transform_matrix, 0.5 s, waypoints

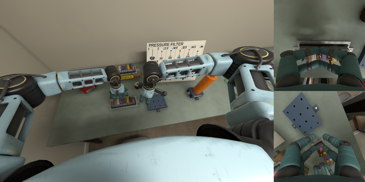R 352 -117 137, 0 0 -100, -82 58 0, 17, tips 19 -17 131, 19 16 131, -19 17 131, -19 -17 131. L 438 45 67, 0 0 -100, -1 -100 0, 0, tips 19 6 109, 19 -7 109, -19 -7 108, -19 6 106. Base. Head -11 58. Camera 120 -14 624, 52 -10 -85, -19 -98 0
right matrix: -0.578 -0.816 -0.005 0.352 -0.816 0.578 -0.001 -0.117 0.004 0.003 -1.000 0.137; gripper: 0.017; thumb: 0.019 -0.017 0.131; index: 0.019 0.016 0.131; middle: -0.019 0.017 0.131; ring: -0.019 -0.017 0.131
left matrix: 1.000 -0.014 -0.002 0.438 -0.014 -1.000 0.001 0.045 -0.002 -0.001 -1.000 0.067; gripper: 0.000; thumb: 0.019 0.006 0.109; index: 0.019 -0.007 0.109; middle: -0.019 -0.007 0.108; ring: -0.019 0.006 0.106
base: 0.000 0.000 0.000
head: -0.190 1.016

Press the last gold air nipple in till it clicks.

right matrix: -0.577 -0.816 -0.008 0.354 -0.816 0.577 -0.001 -0.117 0.005 0.005 -1.000 0.136; thumb: 0.019 -0.016 0.131; middle: -0.019 0.016 0.131; ring: -0.019 -0.016 0.131
left matrix: 1.000 -0.005 0.004 0.439 -0.005 -1.000 -0.003 0.045 0.004 0.003 -1.000 0.054; gripper: 0.001; thumb: 0.019 0.004 0.107; index: 0.019 -0.006 0.108; middle: -0.019 -0.006 0.107; ring: -0.019 0.005 0.107
